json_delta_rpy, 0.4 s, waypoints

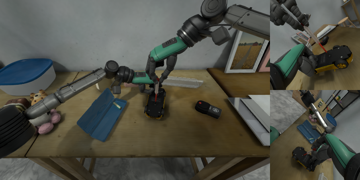R 552 -42 175, 0 3 -100, -2 100 3, 2, tips 14 39 124, 23 55 125, 6 57 125, -10 43 56, -22 42 51. L 613 -48 51, 7 -47 -88, -8 88 -47, 0, tips 21 -44 80, 17 -50 125, 6 -44 74, -10 -40 66, -22 -38 60. Base. Head 5 25. Camera 221 8 419, 74 7 -66, 8 -100 -2

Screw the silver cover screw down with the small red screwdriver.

{"right": {"position": {"x": 2.1, "y": -1.8, "z": -4.0}, "rotation": {"roll": 0.8, "pitch": 1.0, "yaw": -12.3}, "grip": 0.00, "thumb": {"thumb_x": 4.8, "thumb_y": 19.8, "thumb_z": -8.0}, "index": {"index_x": -1.9, "index_y": -10.1, "index_z": -4.2}, "middle": {"middle_x": -0.8, "middle_y": -11.3, "middle_z": -5.3}, "ring": {"ring_x": -0.3, "ring_y": -0.5, "ring_z": -0.5}, "little": {"little_x": 0.7, "little_y": -0.9, "little_z": 0.8}}, "left": {"position": {"x": 0.2, "y": 0.0, "z": -1.6}, "rotation": {"roll": 0.2, "pitch": 0.0, "yaw": 0.0}, "thumb": {"thumb_x": 0.0, "thumb_y": -0.1, "thumb_z": -0.1}, "index": {"index_x": -0.9, "index_y": -3.5, "index_z": -0.1}, "middle": {"middle_x": 0.0, "middle_y": 0.0, "middle_z": -0.1}, "ring": {"ring_x": -0.1, "ring_y": 0.3, "ring_z": 0.4}, "little": {"little_x": -0.1, "little_y": 0.0, "little_z": 0.4}}, "head": {"pan": -0.2, "tilt": 0.0}}
